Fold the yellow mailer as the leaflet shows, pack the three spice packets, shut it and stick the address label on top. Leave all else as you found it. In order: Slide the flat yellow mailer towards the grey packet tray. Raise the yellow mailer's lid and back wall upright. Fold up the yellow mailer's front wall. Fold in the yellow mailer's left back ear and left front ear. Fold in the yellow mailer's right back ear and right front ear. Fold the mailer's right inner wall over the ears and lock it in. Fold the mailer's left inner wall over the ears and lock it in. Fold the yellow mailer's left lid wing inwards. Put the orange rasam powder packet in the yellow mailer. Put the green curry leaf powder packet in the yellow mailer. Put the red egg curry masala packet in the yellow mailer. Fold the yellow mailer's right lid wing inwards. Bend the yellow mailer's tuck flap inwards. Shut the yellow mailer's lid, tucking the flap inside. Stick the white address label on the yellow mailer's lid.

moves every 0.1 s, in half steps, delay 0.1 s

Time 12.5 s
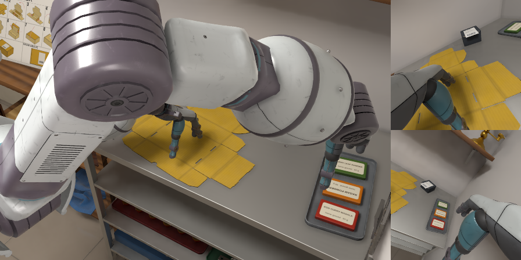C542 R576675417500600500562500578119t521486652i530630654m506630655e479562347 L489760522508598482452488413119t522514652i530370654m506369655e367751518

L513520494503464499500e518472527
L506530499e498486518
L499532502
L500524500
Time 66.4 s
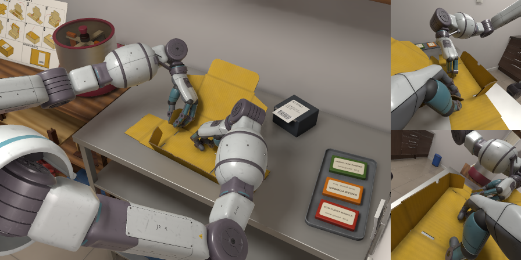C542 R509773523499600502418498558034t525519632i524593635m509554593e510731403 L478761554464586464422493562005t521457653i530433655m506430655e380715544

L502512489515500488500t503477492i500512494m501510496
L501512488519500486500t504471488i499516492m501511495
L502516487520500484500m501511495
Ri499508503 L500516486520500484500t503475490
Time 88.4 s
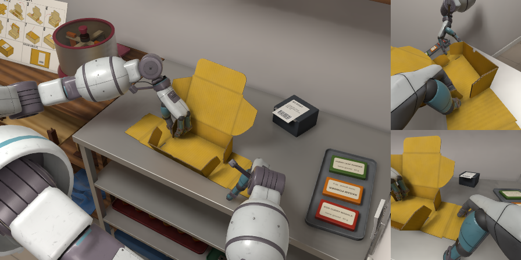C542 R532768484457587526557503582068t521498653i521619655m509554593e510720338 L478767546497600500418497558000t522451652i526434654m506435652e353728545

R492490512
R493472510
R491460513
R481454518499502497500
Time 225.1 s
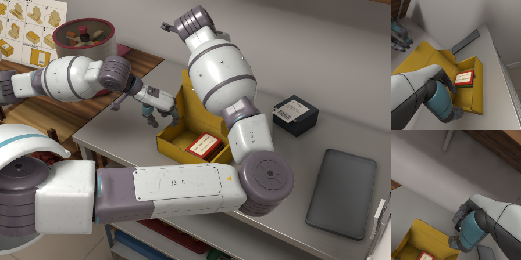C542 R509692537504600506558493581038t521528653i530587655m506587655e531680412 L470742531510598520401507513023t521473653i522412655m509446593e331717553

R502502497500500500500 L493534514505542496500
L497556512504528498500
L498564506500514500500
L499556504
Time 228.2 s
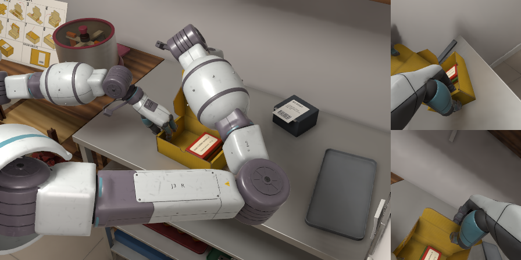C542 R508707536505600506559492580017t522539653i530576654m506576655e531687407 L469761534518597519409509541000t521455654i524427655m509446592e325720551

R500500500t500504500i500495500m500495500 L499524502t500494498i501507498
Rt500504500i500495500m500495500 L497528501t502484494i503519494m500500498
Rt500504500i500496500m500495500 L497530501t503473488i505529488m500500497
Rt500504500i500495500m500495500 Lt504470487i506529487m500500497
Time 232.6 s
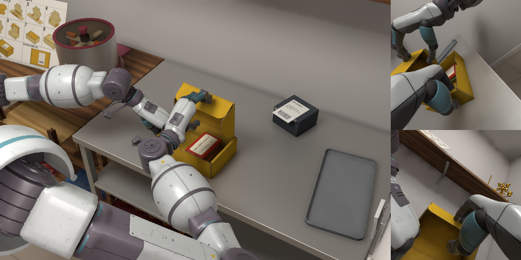C542 R500726524550553568531415544058t522518653i529595655m506598655e520720373 L469762534519596519409509541000t519452652i524429655m509443579e325721550

R499466497490502508500e515474510
R503454502488502511500i500501499e519464518
R504444505484500513500i500502500e523458523
R502462504i500503500m500502500
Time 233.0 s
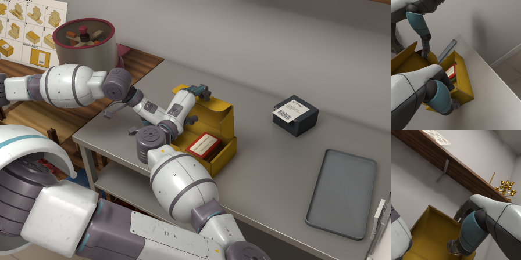C542 R499719523547560564536420549055t522518653i529594654m506593654e522716375 L469762534518596519409509541000t519452652i524429655m509443579e325721550

R501488503495500504500m500504500
Rm500505500
hold
hold
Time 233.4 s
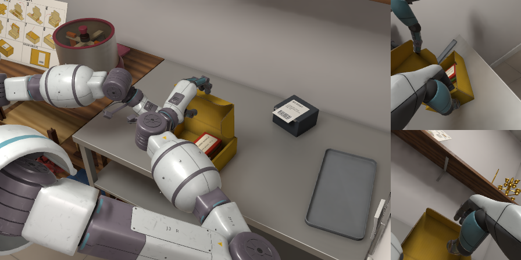C542 R499714523544566561539424553058t522518653i529597654m506596654e524712377 L469762534518596519409509541000t519452652i524429655m509443579e325721550

hold
R502504504
R504506505
hold
hold
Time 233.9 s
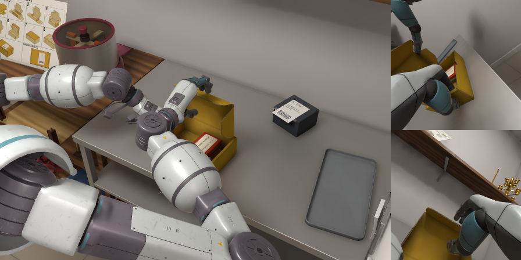C542 R499714523544565561539424553058t522518653i529597654m506597654e524713377 L469762534518596519409509541000t519452652i524429655m509443579e325721550

hold
R499486504491500506500 L499516502t503484495i503517494
R497470505483500511500 L497510501500500500500t500499500i500502500
R496462507480498513500 Lt500501500i500499500
R496470507478500514500 L499510502
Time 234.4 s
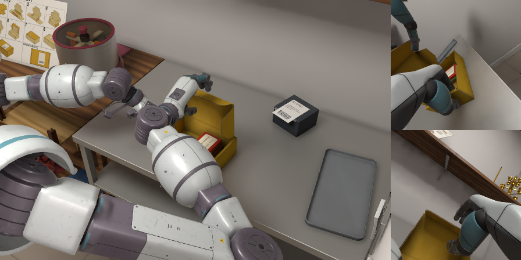C542 R499711524541572556542431558059t522518653i529597654m506597654e527709381 L469762534519596519409510541000t519453653i524428655m509443579e325721550

R496470507480500516500e515464536 L500500500t501501499i500500499
R494474508481500514500e513464538 L500488500t501501500
R496476509481500514500 L497462498499500502500t501504500i500497500
R494480513478500514500 L494438494t501510501i499492500m500501506
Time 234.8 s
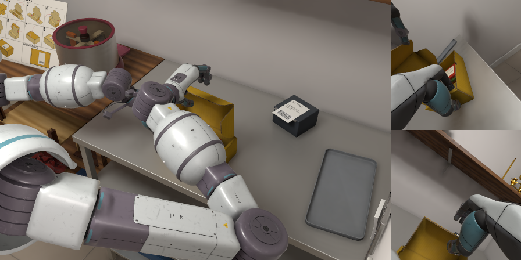C542 R497705525533583545549444567059t522518653i529597654m506597654e529702389 L469761534518596519409509541000t519455652i524427655m509443579e325720551

R496480517478500514500 L491424489t501513500i498487499m500502509
R497482519481500514500 L484426487496498502500t501513500i498487499m500501506e500464519
R498484521481500514500 L462442503481486507500t501512500i498489500m500502506
R497486522481500514500 L440464522465472513500t501512501i499490501m500501505
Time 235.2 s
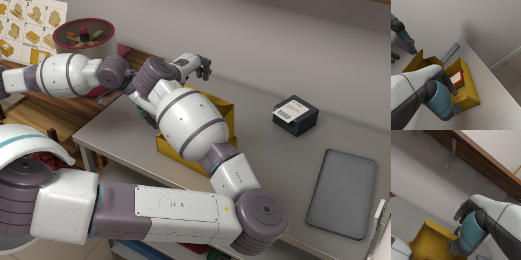C542 R496701527524591534553458573059t522518653i529597654m506597654e530698397 L467747532518597518409509540016t520466653i523415654m509445587e325715554

R498488525481500514500 L436484539455464513500t501512501i499490501
R498490525481500514500 L446492548453460510500t501512500i500489500m500499503
R499496523480500513500 L462500561455460506500t500512500i500489500
R502500523480500513500e496480543 L478502574458460506500t500512500i500489500
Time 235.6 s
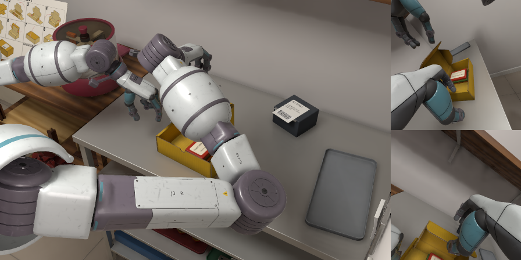C542 R495699532513597519557477579059t522518653i529597654m506597654e529693410 L453741539508599489401509510039t522482653i521400655m509446592e311711554

R505504522481500514500e495480540 L503506583460460502500t500512500i500489500
R505508522481500514500 L525512589464462500500t500512500i500489500
R503514524480500516500 L547524589474468500500t500511500i500489500
R507512526481500514500 L562534580484476499500t500511500i500489500
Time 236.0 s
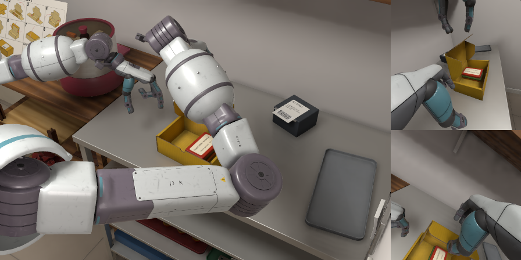C542 R495700536504600506559492581059t522518653i529597654m506597654e528690416 L454742554512593466402506483058t521495653i521388655m509445592e311713553

R507516526481500514500 L572546540491486499500t500511500i500490499e566522498
R508520524481500514500 L576552498497492498500t500511499i500491498e564524494
R508524524481500514500 L582544463t500508498i500494498
R507524522482500512500 L581536443
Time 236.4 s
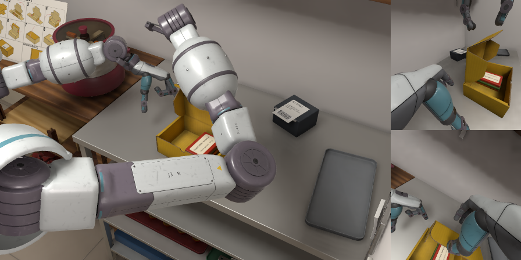C542 R496703541493599491558511581059t522518653i529597654m506597654e525689425 L468750563517589458404504471079t521510653i521375654m509445592e324717552

R504516515490500508500 L558522445503500499500
L525514454
L501504469
L491502477
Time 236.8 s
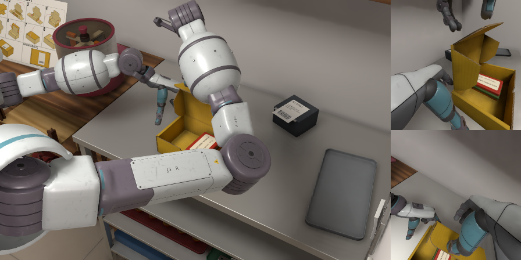C542 R497707544487598483557521579059t522518653i529597654m506597654e523689430 L480756552517590459405504470084t521514651i521373654m509445592e333722550

hold
hold
hold
hold
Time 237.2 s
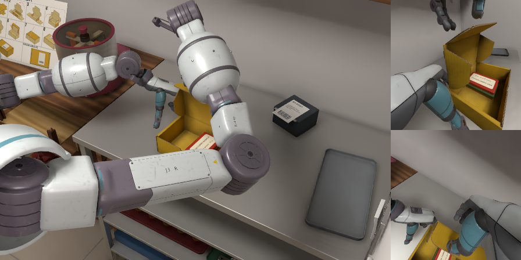C542 R497706543487598484557521579059t522518653i529597654m506597654e523689429 L479756550517590459405505470084t521514651i521373654m509445592e332723550

hold
hold
R498498499 L498500499
R499496497 L498500499
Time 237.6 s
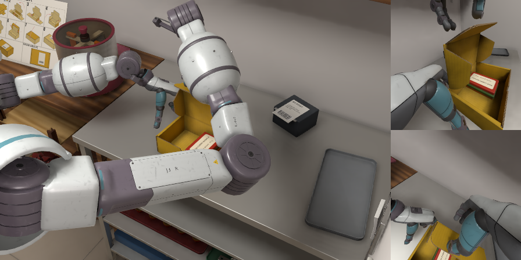C542 R497706543487598484557521579059t522518653i529597654m506597654e523689429 L479756550517590459405505470084t521514651i521373654m509445592e332723550

hold
hold
hold
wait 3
R498504499
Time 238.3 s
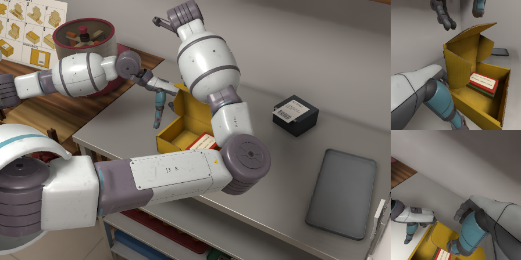C542 R497706543487598484557521579059t522518653i529597654m506597654e523689429 L479756550517590459405505470084t521514651i521373654m509445592e332723550

R498522496498500499500 L494500494
R494540491 L491500489
R480548475 L494500491
R470548459 Li500497499
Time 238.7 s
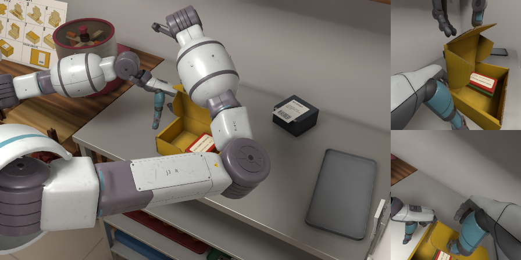C542 R495713541488598483558521579059t521518653i529597654m506597654e523693427 L478756548517590459405505470084t521514651i521373654m509445592e331723549

R469552453e508528459
R474556459
R478552471504500498500
R484548480508500496500t499501500
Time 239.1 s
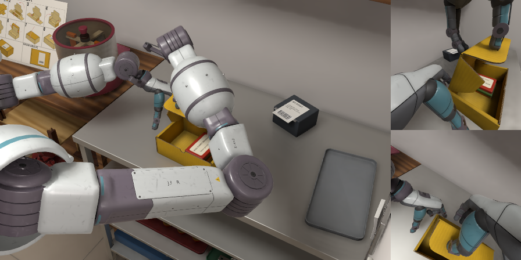C542 R489722533488598484558520579059t522518653i529597654m506597654e524697420 L478756548517590459405505470085t521514651i521371653m509445592e331723549

R490540486510500492500t499502501
R493536488511500491500
R496534492513500492500
R496532495509500494500t500504500
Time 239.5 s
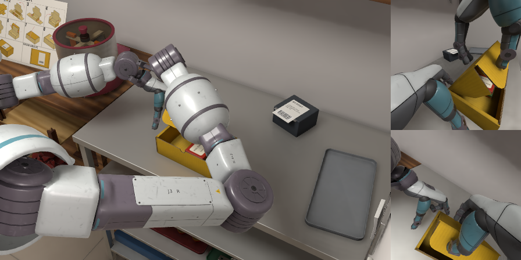C542 R487731530494600492559510580061t521516654i529597654m506597654e524704412 L478756548517590459405505470086t521514651i521370653m509445592e331723550

R499528497508500496500t500505500
R501522498505500496500
R500514500504500498500t501505499 Li501501500
Rt500506499
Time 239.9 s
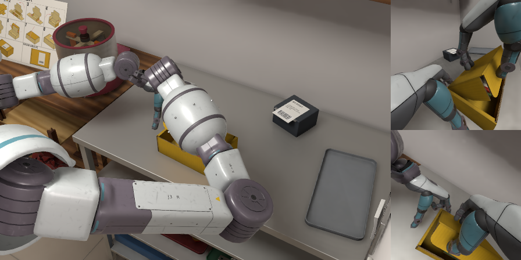C542 R486735529497600496559505581060t521517654i529597654m506597654e524707409 L478756548517590459405505470086t521514651i521370653m509445592e331723550

R503504502t501506499
L498502499
hold
hold
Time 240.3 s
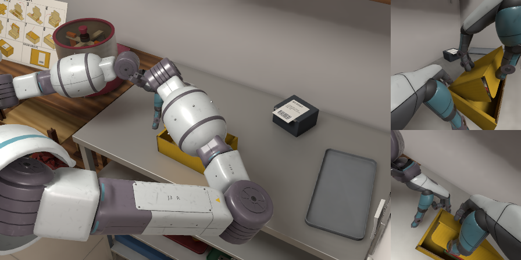C542 R487735529497600496559505581059t521518653i529597654m506597654e524707409 L478755548518590459405505470085t521514651i522372653m509445592e331723550

Rt501505500 Li500498499
hold
R500508500506500494500
R497518493515500488500
R493526488522500486500e500518460
R491530484524500482500 Li500497499
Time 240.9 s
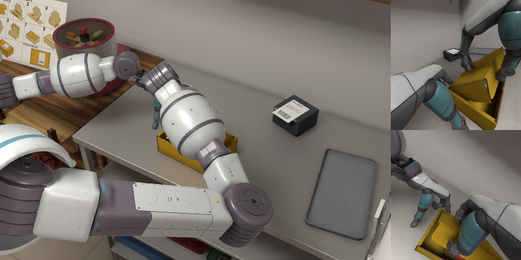C542 R486737528501600501559499581059t521518653i529597654m506597654e524708407 L478755548518590459405505470085t521514651i522372653m509445592e331723550

R491532484524500482500t501506500
R490532486524500482500t500506500
R490528486525500483500 Li501498499
R490526486523500484500
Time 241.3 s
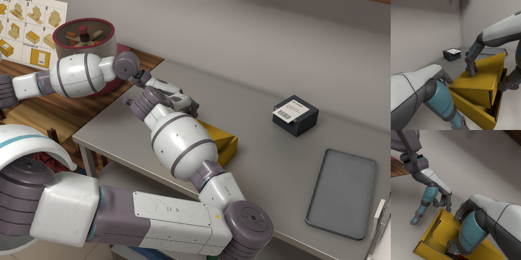C542 R484742526513598517557478579058t522519653i529597654m506598654e523714398 L478756548518590459405505470086t521514651i521370653m509445592e330723549

R493518488510500492500
R497508493491500506500t500503500m500498500e504490505
R499502497476502518500t500503500i501499500m500496500e510476525 Li501498499
R498502496468502522500t500503500m500495500
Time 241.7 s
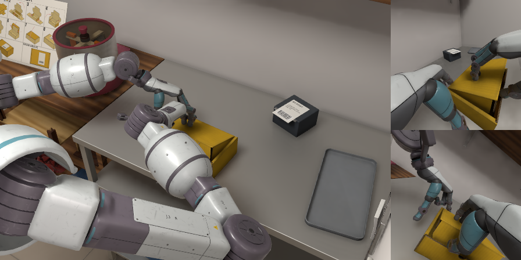C542 R483746523517596524556470578059t521520653i529598654m506601655e522717393 L478755548518590459405505470085t521514651i522372653m509445592e331723550

R496510495468500522500m500494500
R496514495473500518500m500493499 Li500495498
R498516496480500516500t500501499m500494499
R499516497486500510500t500498499 Li499494497
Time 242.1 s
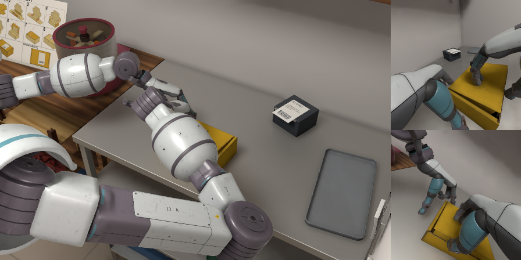C542 R481748521503600503558495581055t521522654i530597654m506597655e523713399 L478756548517590459405505470084t521514651i522373654m509445592e331723549

R500516500494500506500t500496500 Li499494497
R498516499498500503500i499499500m500502500 Li499493496
R498512499m500503500 Li500496499
Li500498499
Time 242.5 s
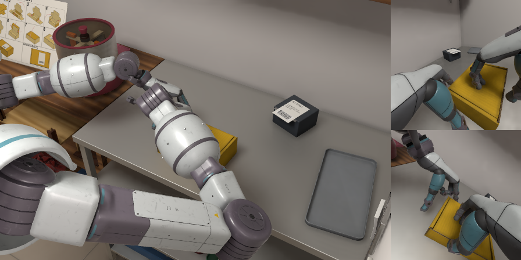C542 R481750521498600498559503581056t521519653i530598654m506594654e522714400 L478756548517590459405505470085t521514651i522372653m509445592e331723549

Ri500499501
Li500501500
Ri500499501
hold
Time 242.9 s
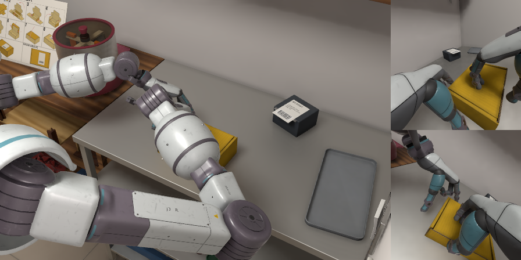C542 R481750521498600499559502581058t521518653i529597655m506597654e522714400 L478756548517590459405505470086t521514651i522370652m509445592e331723549

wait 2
R501492498t500502500i500497500m500499501 L500484514t500494502i500509502
R505468496t500506500i500494500m500495501e509478511 L498464525t500491502i500511502
R527438492t500509500i500491500m500492501e520460499 L490440527
R553428482t500511500i500490500m500489500e524452478 L481428514499500502500
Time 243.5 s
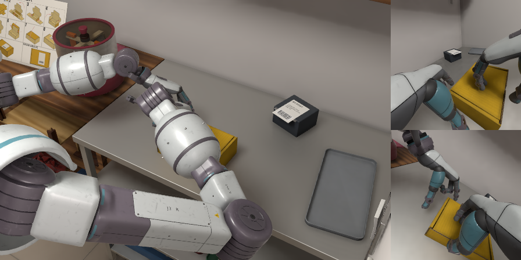C542 R482745521498600498558503581052t521522653i529593655m506594655e524710400 L477751551517590459405505470075t521508653i522380654m509445592e330720552

R578444480t500510500i500494500m500494500e523458458 L492432487496504509500
R594472485501502498500t500503500i500494500m500494500e519468450 L512446460493510517500
R603492496505504496500t500503500m500497500e515478452 L532470437488516526500t500503500i500503501
R607500506506506494500t500504499i500494499m500496499e510484459 L540486436487518527500t500493502i500513502m500500498
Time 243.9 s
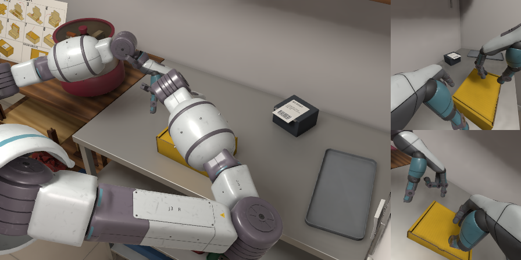C542 R498736517499600498559502581033t522531653i529584655m506585655e528703391 L476738547508589456403496475070t521504654i522381654m509445592e338713555

R604502516509506494500t500501500i500499500m500499500e505490470 L528498458491512518500t500500499i499500500m500500501
R602498524513508492500t500501500e504494479 L510498485t500499499
R594498529513510487500m500501500e501500488 Li500493499
R591498534514510486500e499502497 L497498501500500500500t500502500i500499500
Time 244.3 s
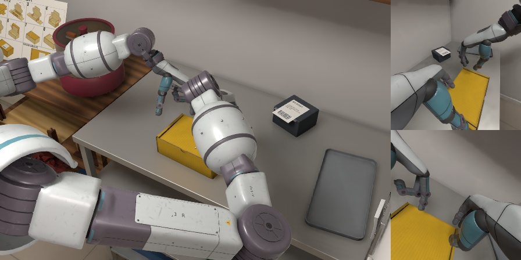C542 R521736521503600505563494577030t522533653i529582655m506583655e529701386 L481737539495587451403485482068t521503654i521383655m509445593e346712555

R593500540516510487500e498504506 Lt500491501i501511501m500500497
R593506545516512487500e496510514 Lt500499500i500499500m499500500
R589504550517512485500e493514522 Lt500497500i500502500m500500499
R586500552518512483500e491514528 Lt500503499i500493499m500500501
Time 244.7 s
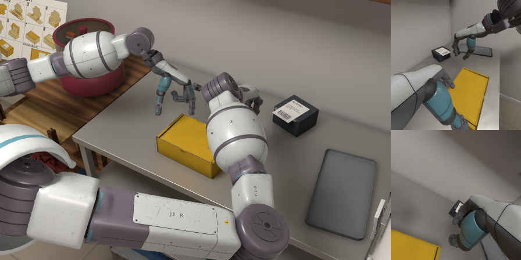C542 R539736528512598513567482572030t522533653i529582655m506583654e529702388 L480737539495587451403484482061t521499654i522389656m509445592e346712555

R583502552517514482500e491518535
R582500557517514482500e489518543
R583504560516512479500e485518548
R574502559515512481500e484516549 L500500500
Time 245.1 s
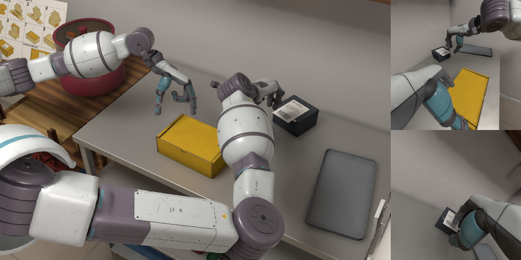C542 R560735541526594523571465561030t522533653i529583655m506584654e527705398 L480737539495587451403484482068t521502653i521382655m509445593e346711555

R544504539510508488500
R514502514
hold
hold
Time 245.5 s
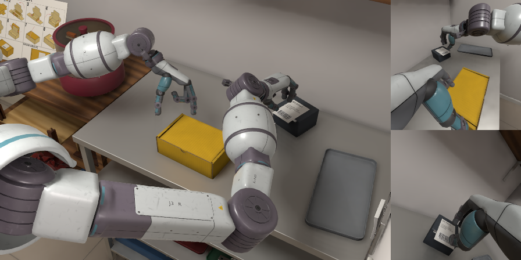C542 R569736548534590526571457556030t522533653i529583655m506584654e525707403 L480737540495587451403484482068t521502653i522382655m509445593e346712555

hold
hold
R501502503 L502502501
R501502503 L502502501
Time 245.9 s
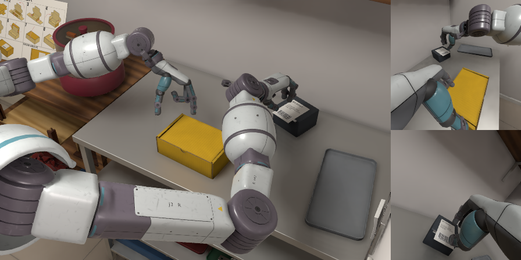C542 R569736548534590527571457556030t522533653i529583655m506584654e525707403 L480737539495587451403484482068t521502653i522382655m509445593e346712555

L502502501
hold
hold
R486532486512498486500t500499500i500502500m500501500
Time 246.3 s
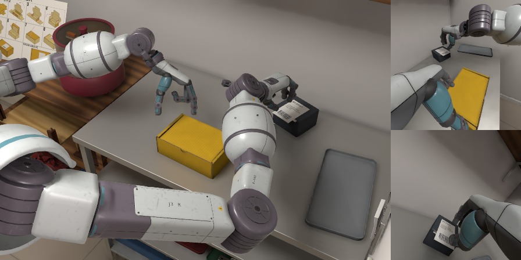C542 R569736548534590527571457556030t522533653i529583655m506584654e525707403 L481737540495587451403485482068t521502653i522382655m509445593e346712555

R472564474523496472500
R480586480528498466500e465582451
R500576500527498467500e460574481
R512558515521498476500e466554501
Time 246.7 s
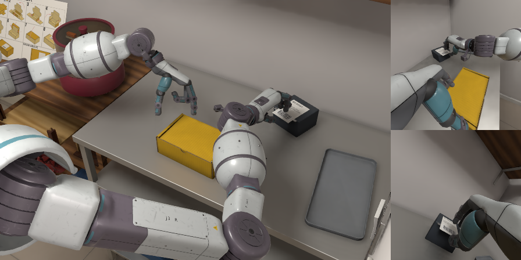C542 R567747545550577540560436548032t521532653i529584655m506584655e521718395 L481737539495587451403485482068t521502653i522382655m509445593e346712555

R517530521513500484500
R520506520509500489500
R517504514507500493500
R510502507503500495500
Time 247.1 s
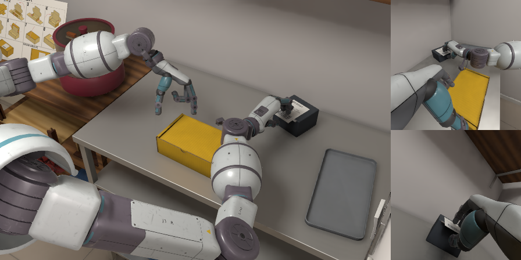C542 R570753549557567547552426543032t521532653i529584655m506585655e516725397 L480737540495587451403485482068t521502653i522382655m509445593e346712555

hold
R500500500501500498500
hold
hold
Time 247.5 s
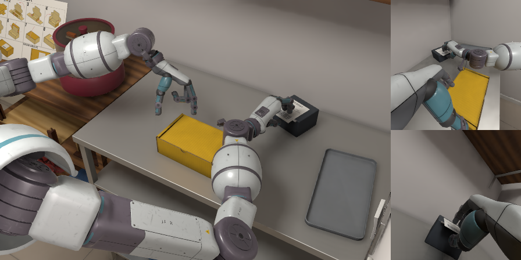C542 R571753550558566548551424542032t521532653i529584655m506585655e515726398 L481737540495587451403485482068t521502653i522382655m509445593e346712555

hold
hold
hold
R501498498
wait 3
